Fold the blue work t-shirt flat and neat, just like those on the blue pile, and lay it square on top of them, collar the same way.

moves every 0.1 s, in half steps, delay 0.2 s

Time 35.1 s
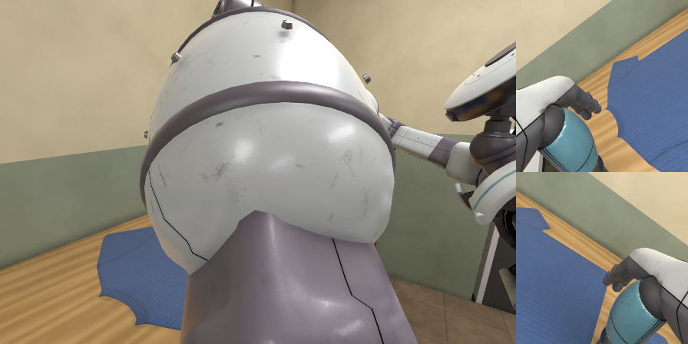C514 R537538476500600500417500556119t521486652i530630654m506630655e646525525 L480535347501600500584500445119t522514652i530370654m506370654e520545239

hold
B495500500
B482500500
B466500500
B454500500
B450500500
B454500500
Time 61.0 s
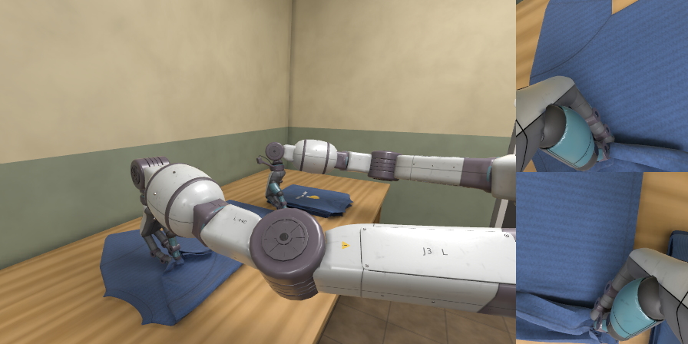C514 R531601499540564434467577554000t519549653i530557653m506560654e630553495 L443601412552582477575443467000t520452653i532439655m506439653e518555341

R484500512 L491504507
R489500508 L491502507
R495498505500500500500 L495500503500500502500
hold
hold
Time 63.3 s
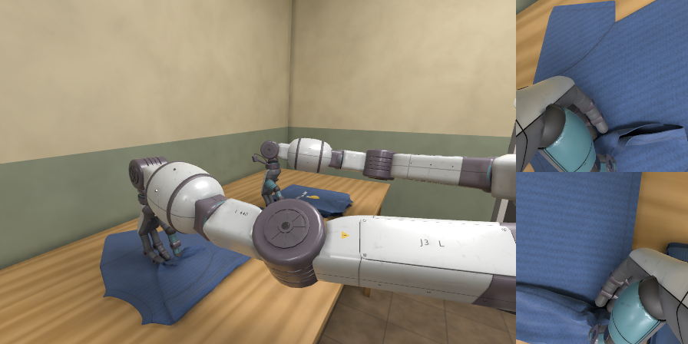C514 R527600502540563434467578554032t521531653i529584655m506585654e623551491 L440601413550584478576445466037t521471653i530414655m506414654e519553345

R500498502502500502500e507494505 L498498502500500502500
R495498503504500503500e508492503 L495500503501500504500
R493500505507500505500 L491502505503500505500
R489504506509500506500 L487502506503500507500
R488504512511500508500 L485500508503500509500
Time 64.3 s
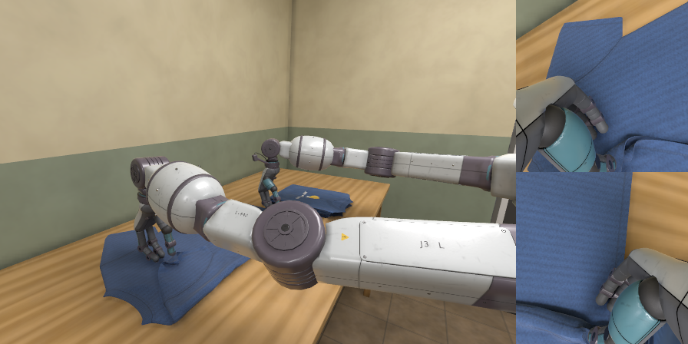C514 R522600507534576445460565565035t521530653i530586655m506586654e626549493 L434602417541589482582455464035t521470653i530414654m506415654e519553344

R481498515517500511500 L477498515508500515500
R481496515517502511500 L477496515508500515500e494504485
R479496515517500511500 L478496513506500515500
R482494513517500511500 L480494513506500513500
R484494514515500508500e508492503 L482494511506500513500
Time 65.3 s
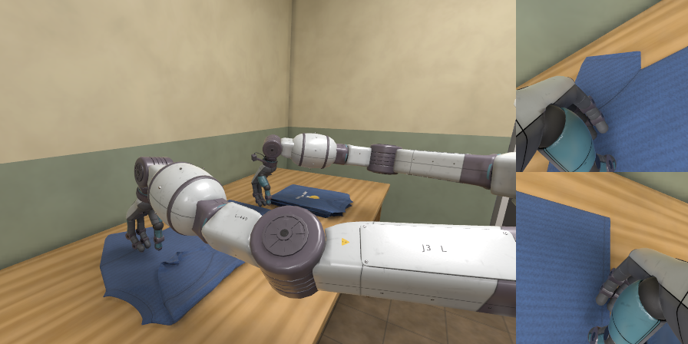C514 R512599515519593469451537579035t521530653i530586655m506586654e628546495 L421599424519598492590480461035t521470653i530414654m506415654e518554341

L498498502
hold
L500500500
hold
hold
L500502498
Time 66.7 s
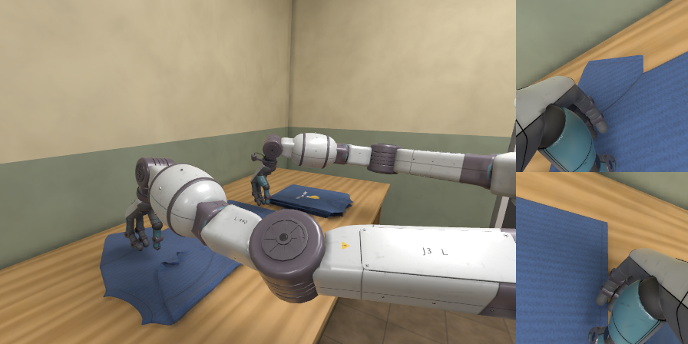C514 R511598516518594471451534580035t521530653i530586655m506586654e629546495 L420599424516598493590483460035t521470653i530414654m506415654e518555340

R521470483509492506500t500504500i500495500m500495500 L527468482503506505500t500496500i500504500m500504500
R524470479511490508500t500501500i500498500m500499500 L530470478503506505500t500497500i500504500m500504500
R526474478511490508500t501511497i500493498m500497499 L532472475503506505500t500497500
R532480475511490508500t500502500i500499500m500498500 L537480471503508505500m500501500
R537488473511490508500t501506498i500496499m500497499e553496523 L541488470503508505500t501489497i500507498m500503499
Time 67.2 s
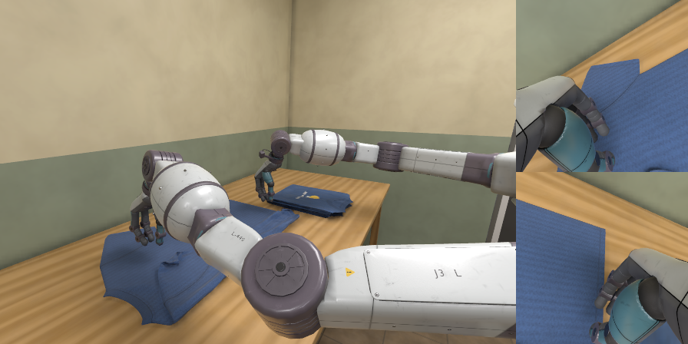C514 R516592513514597480444525579022t521536653i530579655m506579654e638544500 L426592420511599494589488456023t522464653i530421654m506421654e515560326

R537496471509490507500t500496501i500502501m500500501e555498521 L544496466503506505500t500499500i500501500m500501500e497520429
R539500472509490507500t500502500i500498500m500499500e554502519 L544500464504506503500t500495499i500503499m500502500
R539504470507490507500t501509498i500494498m500497499e552506516 L544502464504506503500t499505502i500497501m500499501
R541504470507492507500t500499501i501500500m500499500e548508514 L546506465504506503500t499503501
R539504472505492507500t499494501i500504501m500501500e548504514 L544506464504506503500
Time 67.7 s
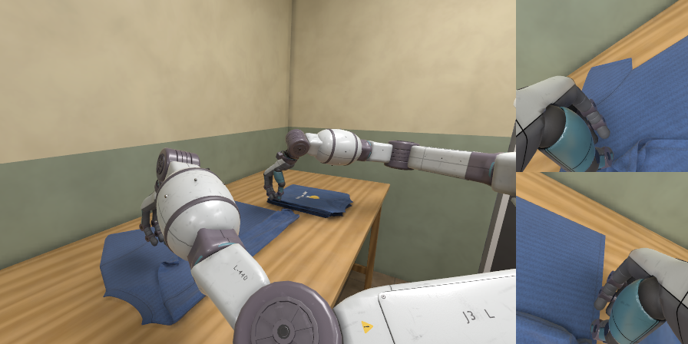C514 R525589506507599492435511575015t522541652i529576654m506577654e652544506 L437589412504600497587495450014t522458652i530425654m506423654e515566307

R537506471505492505500m500502501 L542506466
R534508475503494505500 L537508469502504500500
R530506478503496505500 L532506475
R527508482502496502500 L528508478500502500500
R521506485502496500500 L523506481500502500500
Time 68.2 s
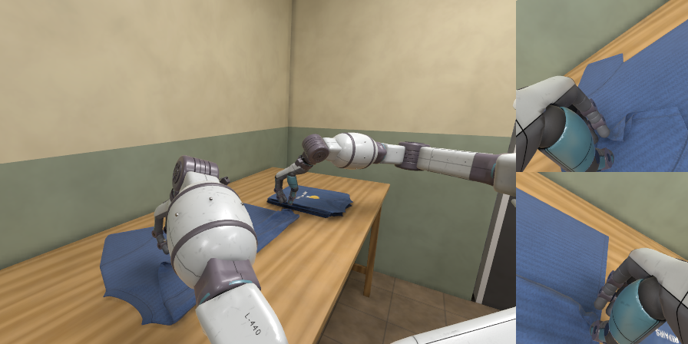C514 R535590498501600498429502571018t521539653i530577654m506577654e665546510 L448590403500600500584500446018t521461653i530423654m506423655e517572290

R511504492
L503502496
hold
hold
hold
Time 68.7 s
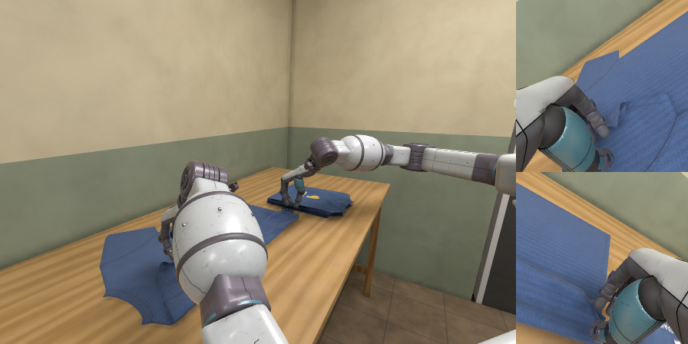C514 R540591495500600500428500569018t521538653i530577654m506577655e670547510 L453591399500600500583500445018t521461653i530423654m506423655e518574284

hold
hold
R498498498
hold
hold
hold
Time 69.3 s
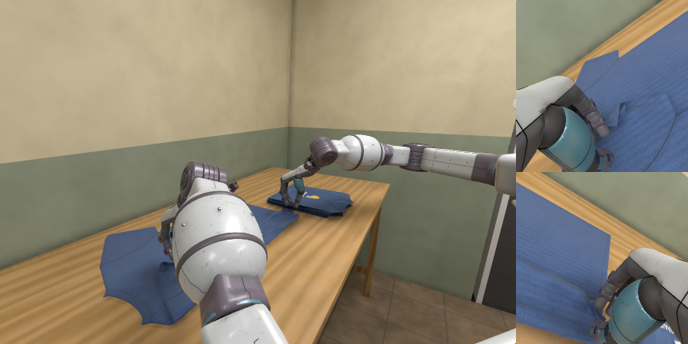C514 R540591495500600500428500569018t521538653i530577654m506577655e669547510 L453591399500600500583500445018t521461653i530423654m506423655e518574284

R500506502 L494502509
R499514504502500502500 L489506518
R497522506502498502500 L486514524e497496522
R497524506501498504500 L485518528
R495524505503498505500 L485520528
R495528507503498505500 L488526526
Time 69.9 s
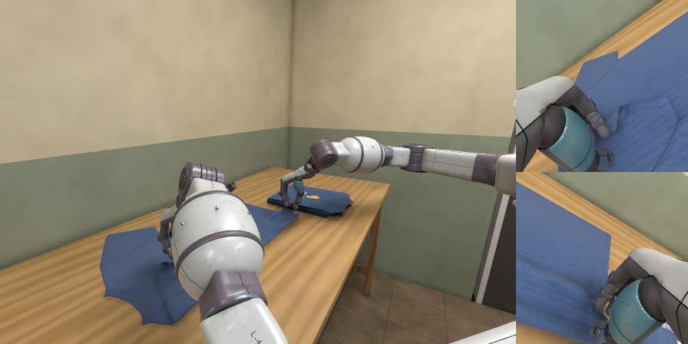C514 R539594496499600501427499569018t521538653i530577654m506577655e670548510 L451593402500600500583500445018t521461653i530423654m506423655e518573288

R495526507504498503500 L489528520
R497526506504498503500 L491530517
R497520504e506504501 L492526511
R499514504502498502500e506500501 L495520507
R499506504 L500512502
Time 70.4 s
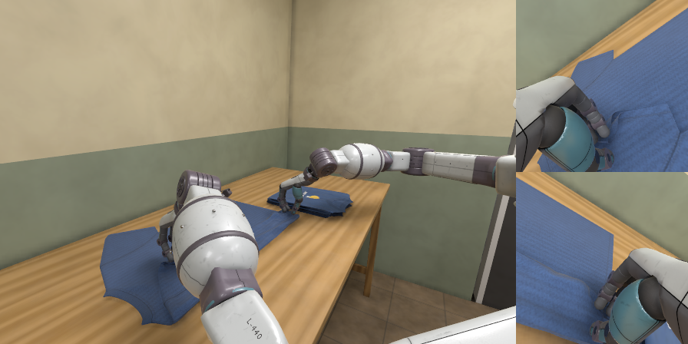C514 R538601498496600504426494567018t521538653i530577654m506577655e671552510 L448600409500600500583500445018t521461653i530423654m506423655e517575294

L502504500
L500500500
hold
hold
hold
hold
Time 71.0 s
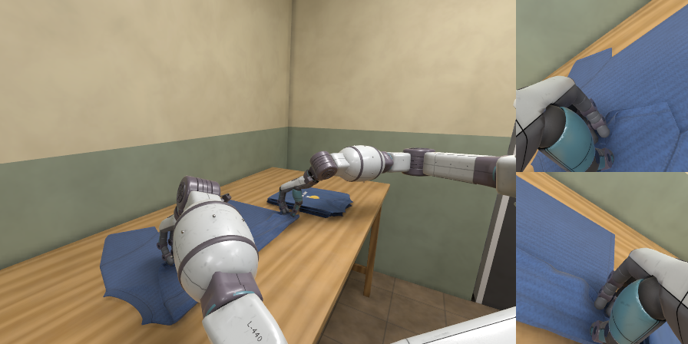C514 R538603498495600504426493566018t521538653i530577654m506577655e672552510 L447603410500600500583500445018t521461653i530423654m506423655e518577295

hold
R500502500 L500502500
R500504500 L500504500
R500504500 L500504500
R500504500 L500504500
R500506500 L500504500
L500506500
R498504500 L500506500
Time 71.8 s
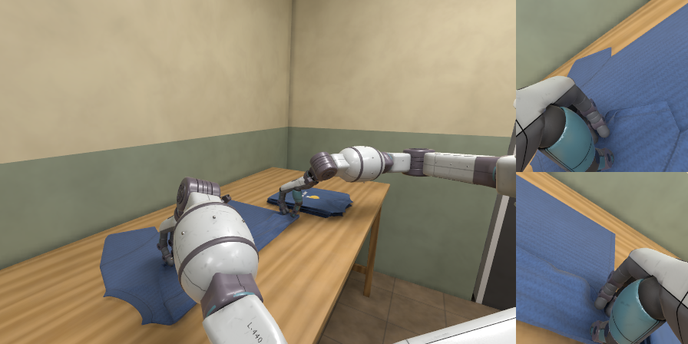C514 R538604498495600505426493566018t521538653i530577654m506577655e672552510 L447603410500600500583500445018t521461653i530423654m506423655e518577295

R498504500i501500500 L500506500
R500504500 L500504500
R500504500 L500506500
R500504500
hold
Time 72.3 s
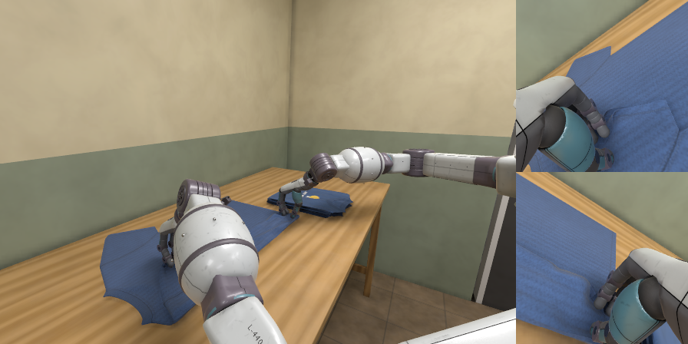C514 R537605498495600505426493566019t521538653i530577654m506577655e672553510 L447605410500600500583500445018t521461653i530423654m506423655e518578295

R500504502i499501501 L500504500
L500506500
hold
R500502500 Li501499501m500499500
hold
Lt500501500
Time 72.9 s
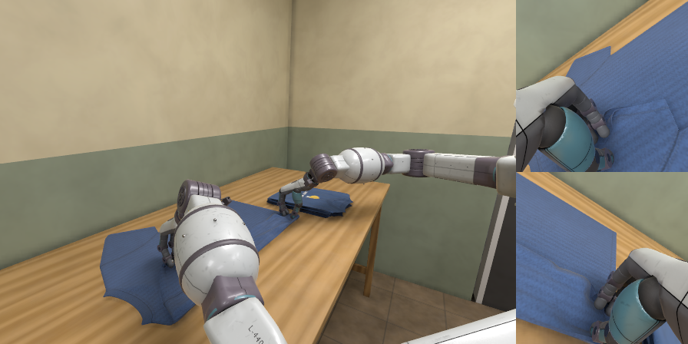C514 R538605498495600505426493566019t521538653i530578655m506577655e672553510 L447605410500600500583500445018t521461653i530423655m506423654e518578295

Ri500501499m500501500 Li500498500
R498504502t500496501i500505499m500505500 L498506502500502500500t500504500i500494500m500495500
R495504503t500492501i500510499m500510500 L497504504502502502500t500508500i500489500m500491500
R493504505t500489500i500514499m500513499 L495504503t500512500i500485500m500486500
R495504505t500485500i500516500m500511500 L493504503t500516500i500482500m500484500
R495504505t500482499i501517499m500509500 L493504505t501518499i500481499m500483499
R495502505t500480499i500511500m500509500 L493504505t501519499i499482499m500483499
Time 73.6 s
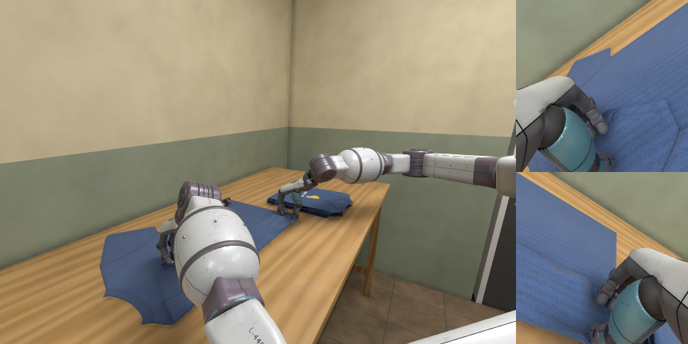C514 R537605499495600505426493566034t521532653i530587654m506587654e671553510 L447605410499600501583502444033t521468653i530415654m506414654e518578294

R493502503498500498500t500479499i500510500m500510500 L493504503t501519499i499483498m500484499
R493504503t500481499i500507501m500509500 L493502503t500519499i500493500m500485499
R495502503i500502501 L493502503t500517499i500499501m500488500
R495502503t500490500i500499501 L495502503i501503502m500494501
R495502503t500510501i500492500m500496500 L495502503t500498501i500507501m500502501
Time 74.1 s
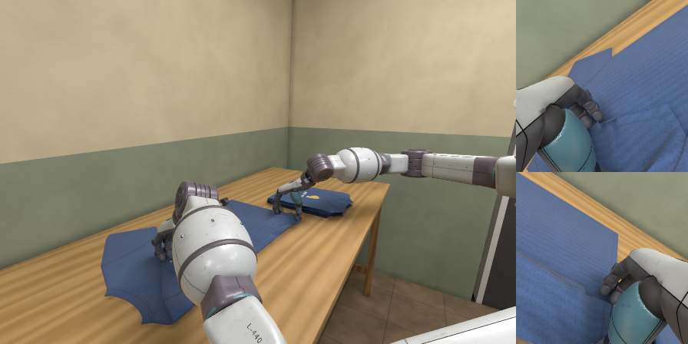C514 R536606500496600504426495567078t522506652i530607654m506602654e670553510 L445605411499600501583502444086t522494652i529388653m506388653e518578296

R495502503t501525501i500486499m500492499 L495502503502500502500t500479502i500513500m500510501
R495502505500500500500t502537498i500481498m500489498 L495504503t501466500i500519499m500514500
R493504505t501529497i500484498m500489498 L493506505500500500500t501465498i500518498m500513500
R493504507t499490500i500510501m500506501 L491506505i500513498m500511499
R493502507500500500500t498474502i500518502m500512502 L493504505t500490499m500510500
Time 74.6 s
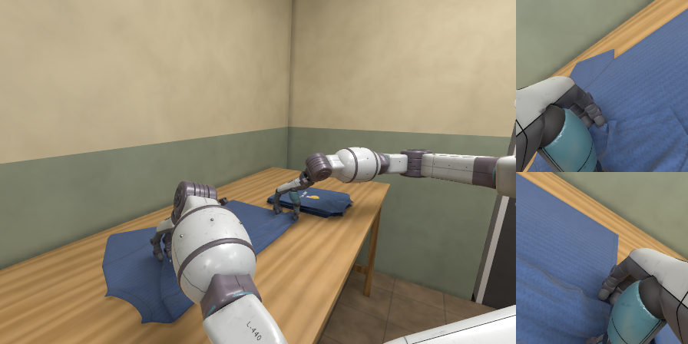C514 R535606501497600503426495567052t522522653i530592654m506597653e669553510 L444605412498600502583502444069t522487653i530403654m506391654e518578297

R495502505t498471501 L495504503t499500500i500503500m500508500
R497506504t499481500 L493504505t499504501i500501501m500506501
R495504503t499489499 L493502505t499504501
R495504505498500500500 L493504505t499504501i500500501m500503500
Rt500499500 L493504503m500502500
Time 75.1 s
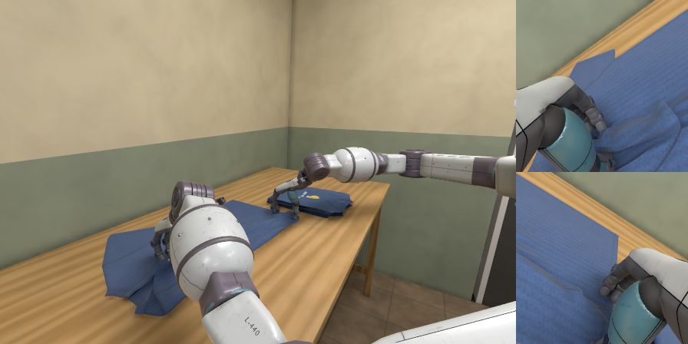C514 R533606502497600503426496567078t521506653i530604655m506604654e667554509 L442605413499600501583502444035t522467652i530416653m506407654e518578299

R498504502t500502500 L493504503
Rt500504501
Rt500506501 L496504501t500501500
R500504500t500507501
Rt500508500
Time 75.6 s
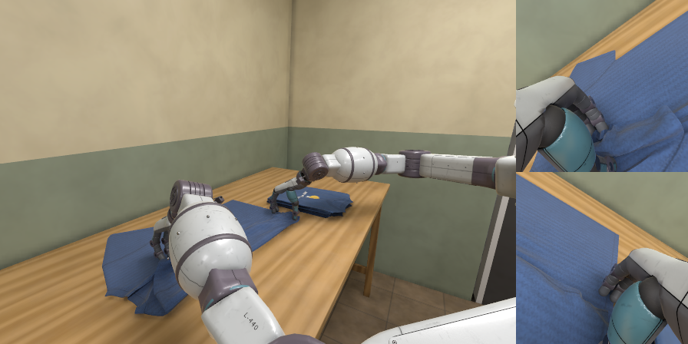C514 R532606503497600502426497567082t521502653i530604655m506605654e667554509 L441605414499600501583502444039t522472653i530416654m506409654e518577301

Rt501507500
Rt501507500
hold
Rt500505500
hold
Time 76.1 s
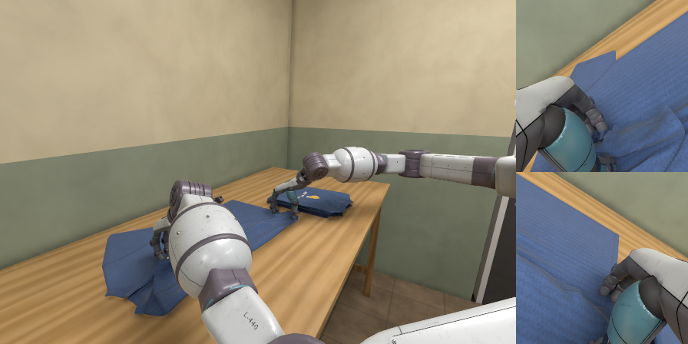C514 R533606503497600502426497567074t521510653i530604655m506605654e667554509 L441605414499600501583502444040t522473653i530416654m506410654e518577301

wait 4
Lt500500501i500499501
hold
Rt500502500
Li500501500m500501500
Rt500501500 L498504500t499499500
L498492500
L498480500498500500500i500501500
L498470500
Rt501501501 L500466502m500501501
